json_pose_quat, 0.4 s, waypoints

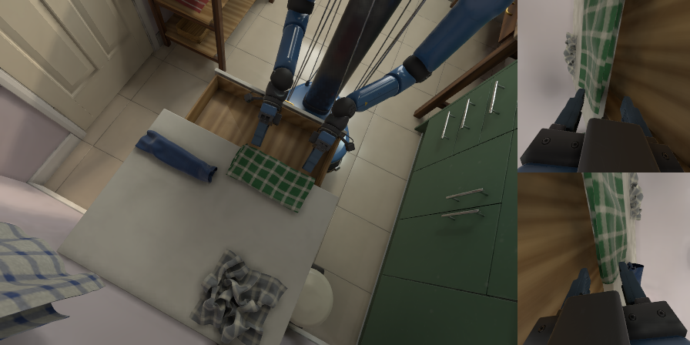R 516 -152 783, 92 6 -37, 37 2 93, 50. L 519 41 783, 92 -9 -38, -37 4 -93, 62. Base. Camera 845 -55 1521, -30 -6 -95, -43 90 8
{"right": {"position": [0.516, -0.152, 0.783], "rotation": [0.381, 0.567, 0.605, 0.410], "gripper": 0.050}, "left": {"position": [0.519, 0.041, 0.783], "rotation": [0.376, -0.556, 0.615, -0.413], "gripper": 0.062}, "base": [0.000, 0.000, 0.000]}

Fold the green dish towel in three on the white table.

{"right": {"position": [0.546, -0.152, 0.781], "rotation": [0.383, 0.566, 0.607, 0.406], "gripper": 0.062}, "left": {"position": [0.550, 0.040, 0.780], "rotation": [0.371, -0.556, 0.616, -0.417]}}
